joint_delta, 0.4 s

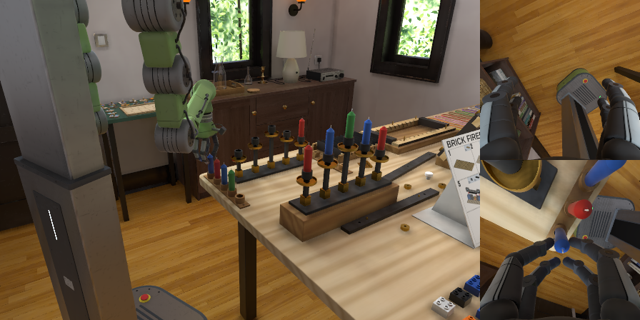R joints -26 14 -22 115 128 137 -33, 400 -40 84, -1 0 -100, -99 -12 1, 21, tips 18 -16 147, 18 21 146, -18 12 146, -18 -7 147. L joints 80 -12 3 120 56 -143 111, 129 465 99, 0 0 -100, 70 -71 0, 126, tips 18 74 147, 18 -74 147, -18 -74 147, -18 74 147. Torso joints 788. Base. Camera -508 -865 599, 74 54 -40, 59 -81 -2

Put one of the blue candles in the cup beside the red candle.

R500500500500500500500494t500505498i500495498m500491497r500509497 B500500500
